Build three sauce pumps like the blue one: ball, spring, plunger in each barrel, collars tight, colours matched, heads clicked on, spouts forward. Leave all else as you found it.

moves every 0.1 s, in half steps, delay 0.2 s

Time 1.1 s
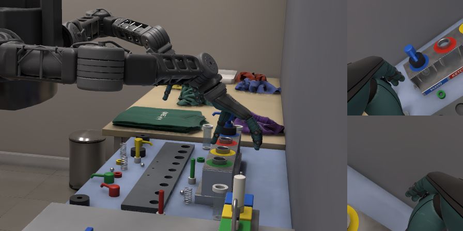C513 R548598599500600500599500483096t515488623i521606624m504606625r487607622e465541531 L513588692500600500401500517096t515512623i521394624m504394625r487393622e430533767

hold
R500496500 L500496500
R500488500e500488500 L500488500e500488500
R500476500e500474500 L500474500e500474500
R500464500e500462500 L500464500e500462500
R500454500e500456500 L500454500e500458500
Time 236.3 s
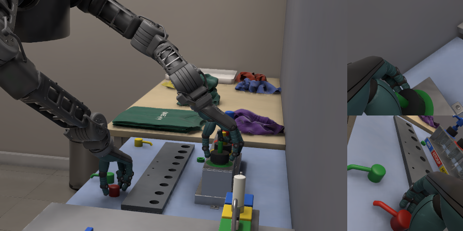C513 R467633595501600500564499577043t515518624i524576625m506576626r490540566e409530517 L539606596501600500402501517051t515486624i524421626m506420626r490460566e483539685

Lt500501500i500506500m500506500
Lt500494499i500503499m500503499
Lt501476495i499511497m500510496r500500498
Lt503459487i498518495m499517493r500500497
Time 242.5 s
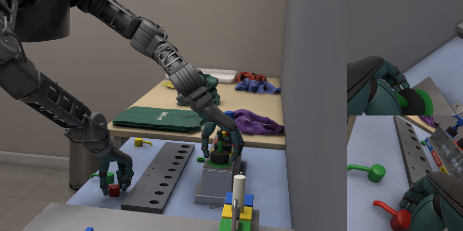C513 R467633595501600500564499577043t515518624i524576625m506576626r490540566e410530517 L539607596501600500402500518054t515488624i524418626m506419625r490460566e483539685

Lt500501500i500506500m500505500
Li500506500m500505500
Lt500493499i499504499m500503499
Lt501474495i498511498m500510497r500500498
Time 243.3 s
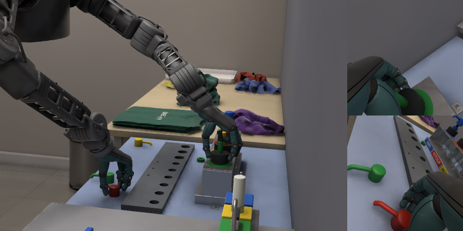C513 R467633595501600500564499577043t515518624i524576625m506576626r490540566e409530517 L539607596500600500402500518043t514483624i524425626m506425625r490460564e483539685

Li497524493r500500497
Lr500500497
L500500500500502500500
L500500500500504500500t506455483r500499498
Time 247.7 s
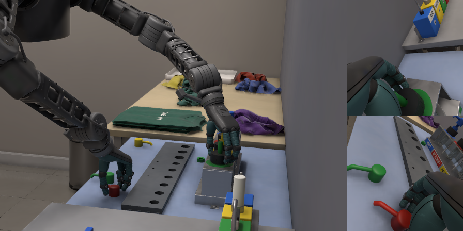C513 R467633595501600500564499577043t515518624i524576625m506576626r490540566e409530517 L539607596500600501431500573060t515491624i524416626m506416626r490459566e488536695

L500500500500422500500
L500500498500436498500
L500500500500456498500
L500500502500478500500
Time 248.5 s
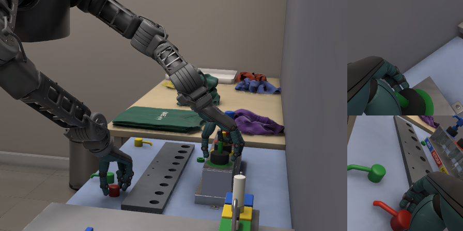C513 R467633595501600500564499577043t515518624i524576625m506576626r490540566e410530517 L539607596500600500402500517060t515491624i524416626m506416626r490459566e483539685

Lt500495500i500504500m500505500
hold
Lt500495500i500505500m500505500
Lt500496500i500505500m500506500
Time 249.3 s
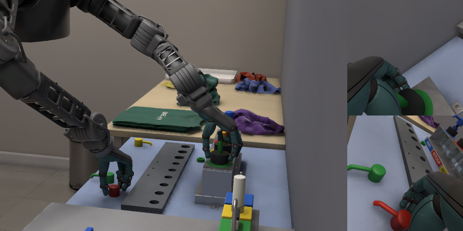C513 R467633595501600500564499577043t515518624i524576625m506576626r490540566e410530517 L539607596500600500402500518046t515486625i524424626m506424626r490459566e483539684

Lt503464490i499515496m500516494r500500497
Lt504454484i498522494m499522492
L500500500t504456484r500500497
Lt504456483i497523493m499523491r500500497
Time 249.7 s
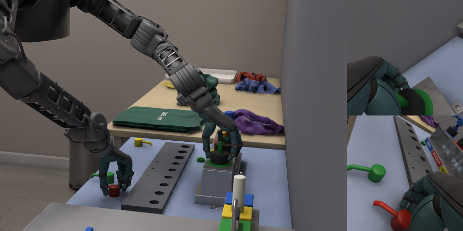C513 R467633595501600500564499577043t515518624i524576625m506576626r490540566e410530517 L539607596500600500402500518043t515483624i524426625m506425625r490459564e483539684

hold
Lr500499497
hold
L502500500500504500500
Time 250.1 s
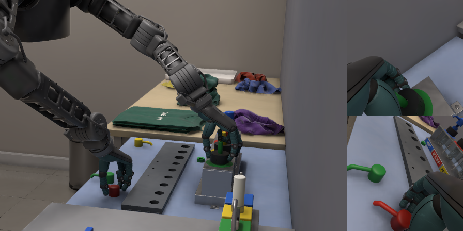C513 R467633595501600500564499577043t515518624i524576625m506576626r490540566e409530517 L539607596500600500402500518042t515482624i524426625m505426625r490459560e483539684

L502500500500510500500r500499497
L500500500500520500500
L500500500500532500500
L500500500500550500500
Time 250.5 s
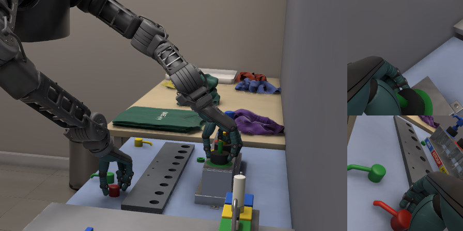C513 R467633595501600500564499577043t515518624i524576625m506576626r490540566e410530517 L539607596500600500403500523042t515483624i524426625m505426625r490458557e484539685

L500500500500564500500e521490542
L500500500500572500500
L500502500500574500500
L500502500500572500500e513478509
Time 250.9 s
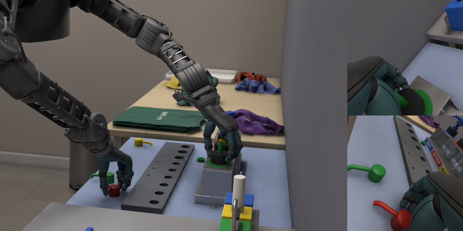C513 R467633595501600500564499577043t515518624i524576625m506576626r490540566e409530517 L539607596500600501423500564042t515482624i524426625m505426625r490457556e488537694

L500502502500568500500e512470499
L500500502500562500500e507478488
L500500500500560500500
L502500500500556500500
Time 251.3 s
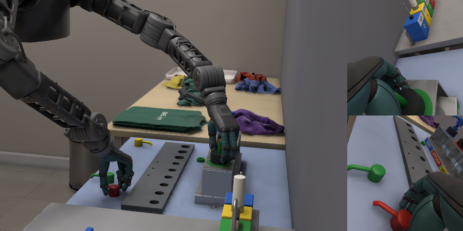C513 R467633595501600500564499577043t515518624i524576625m506576626r490540566e409530517 L539607596501600501463500593042t515482624i524425625m505426625r490457556e490533694

L502500500500548500500
L500500500500538500500
L500500500500522500500
Lt502457484m501522493r500499500
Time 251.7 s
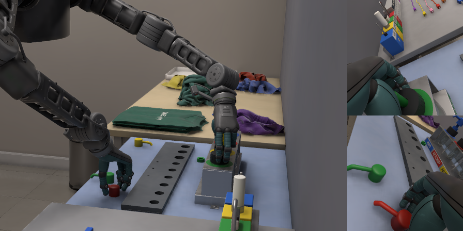C513 R467633595501600500564499577043t515518624i524576625m506576626r490540566e409530517 L539607596501600500494500600042t516482624i524426625m505426625r490457556e487534689

Lt500464489i498519496m501518495r500499499
Lt500463488i498520495m501519494
Lt500474494i498514497m500513496
Lt501494499i499503499m500504499r500500501
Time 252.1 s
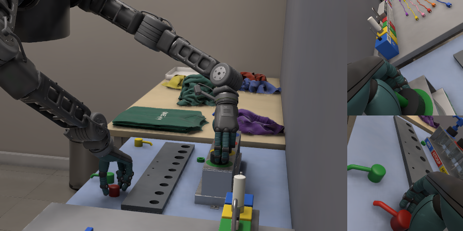C513 R467633595501600500564499577043t515518624i524576625m506576626r490540566e409530517 L539607596501600500500500600042t515483624i524425625m506425626r490456555e486534685

Lt501501500i500498500m499499500
Lt501503500i500496500m499497500
Lt501507500i500494500m500494500r500501501
Lt500509500i499489500m500489500r500502504
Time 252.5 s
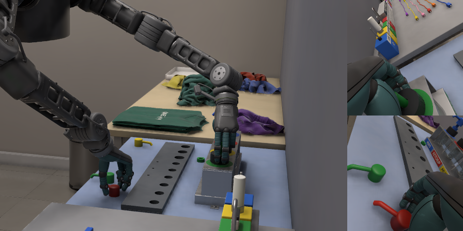C513 R467633595501600500564499577043t515518624i524576625m506576626r490540566e409530517 L539607596501600500500500600046t515485624i524424625m506424626r490456556e486534685

Lt500505500i500494500m501494500r500501505
Lt499500500i500499500r500501505
Lt500498500r500501505
Lm500501500r500501504
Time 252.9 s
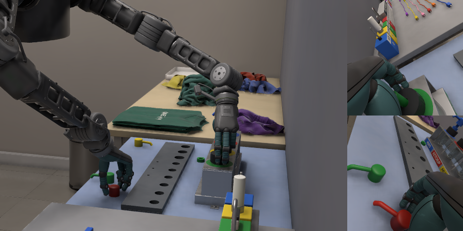C513 R467633595501600500564499577043t515518624i524576625m506576626r490540566e409530517 L539607596501600500500500600063t515493624i524415625m506415626r490458560e486534685

Lt500499500r500501503
L500500500500498500500
L500500500500494500500
L500500500500486500500
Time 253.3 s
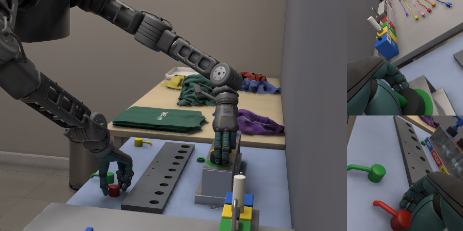C513 R467633595501600500564499577043t515518624i524576625m506576626r490540566e409530517 L539607596501600500500500600060t515491624i524416625m506416626r490460565e486534685

L500500500500474500500
L500500500500458500500
L500502502500446500500
L498500500498440500500e506510532
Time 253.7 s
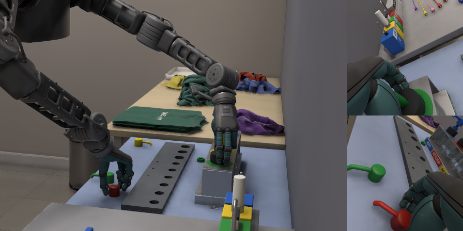C513 R467633595501600500564499577043t515518624i524576625m506576626r490540566e409530517 L539607596501600501481499598060t515491624i524416625m506416626r490460566e488534691

L500498498498438500500e491532519
L500500498498434502500e484536505
L502500500500426500500
L502498500500422500500
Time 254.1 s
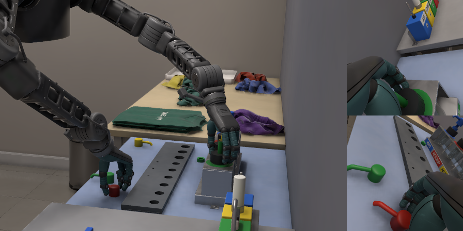C513 R467633595501600500564499577043t515518624i524576625m506576626r490540566e409530517 L539607596500600500445500583060t515491624i524416625m506416626r490460566e488536695

L502500500500420500500e489498463
L500500500500424498500
L502498500500440498500
L498500500500462500500
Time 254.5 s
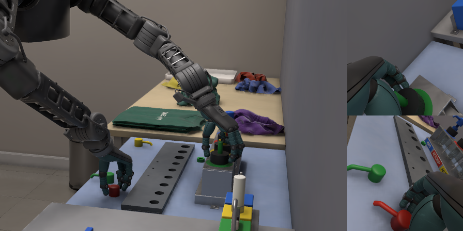C513 R467633595501600500564499577043t515518624i524576625m506576626r490540566e409530517 L539607596501600500406500534059t515491624i524416625m506416626r490460566e485539689

L500500500500482500500
hold
hold
hold
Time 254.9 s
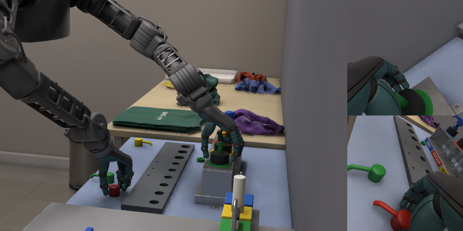C513 R467633595501600500564499577043t515518624i524576625m506576626r490540566e410530517 L539607596501600500401501517059t515491624i524416625m506416626r490460566e483540685

Lt500495500i500505500m500505500
L500502500
Lt500495500i500505500m500506499
Lt500496500i500505500m500506499
Lt500501500i500505500m500505500
Li500505500m500505500
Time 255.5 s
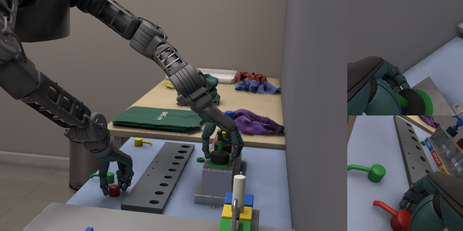C513 R467633595501600500564499577043t515518624i524576625m506576626r490540566e409530517 L539607596501600500402501517049t515486624i524422625m506422625r490460566e483540685

L500500500502504500500t500492499m500503499e506492502
L498500500502510500500t502473495i499510498m500510497r500500498
L498500500500518500500t503458487i498518495m499517493r500500497
L500500500498530500500t504456485i498522494m499520493
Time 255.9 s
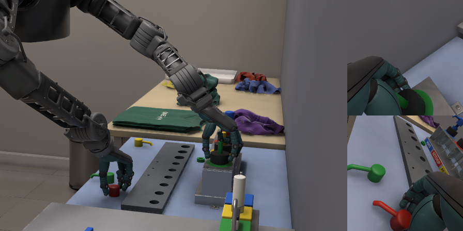C513 R467633595501600500564499577043t515518624i524576625m506576626r490540566e409530517 L539607596501600500402501518046t515486624i524425626m506425625r490460566e483539685

L500500500500548500500t504455484i497524494m500522492r500500497
L500500500500564500500i497524493m500522492r500500497
L500500500500572500500
L500500500500574502500t502462488i498520495m500518494r500499497
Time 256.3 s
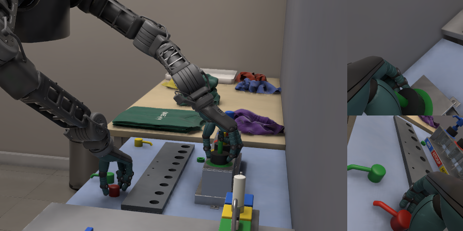C513 R467633595501600500564499577043t515518624i524576625m506576626r490540566e409530517 L539607596501600500408501540042t516483624i524425625m506426625r490460562e485539690

L498502500500572502500t502464488e515476511
L498502500500568500500t502460486i499522494m500519493r500499497e516466499
L500500500500564500500t501468491i499518496m500516495e507474486
L500500500500560500500r500499498
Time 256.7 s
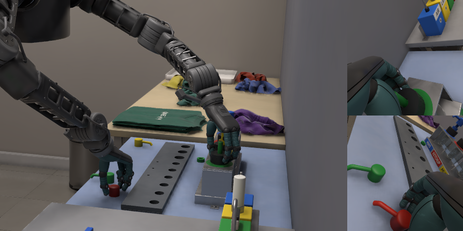C513 R467633595501600500564499577043t515518624i524576625m506576626r490540566e409530517 L539607596500600501441500581043t516483624i523425625m506426625r490459558e489536695

L500500500500556500500t502463488i497520495m500518494
L500500500500550500500t502461487i497521495m500519494r500499499
L500500500500540500500t502465490i498519496m500517495
L500500500500522500500r500499500
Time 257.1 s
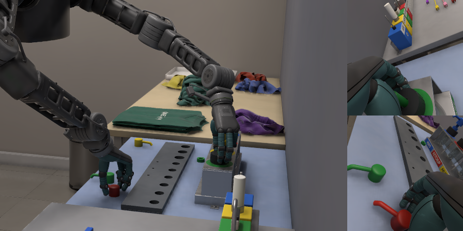C513 R467633595501600500564499577043t515518624i524576625m506576626r490540566e409530517 L539607596500600501486500599043t516483624i524425625m506426625r490458556e487534688

hold
Lt501467491i498517496m499516495
Lt502465489i497519495m499517494
Lt501473494i498514497m499513496
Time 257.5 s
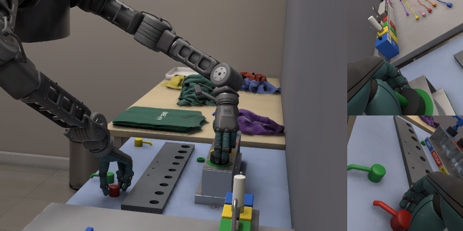C513 R467633595501600500564499577043t515518624i524576625m506576626r490540566e409530517 L539607596500600500500500600043t515483624i524425626m506426625r490457556e486534685

Lt500492499i500504499m500504499
Lt500501500i501499500m501499500
Lt500503500i500496500m501496500
Lt500505500i500495500m500495500
Lt500508500i499491500m500490500r500502504
Lt500505500i499494500m500494500r500501505
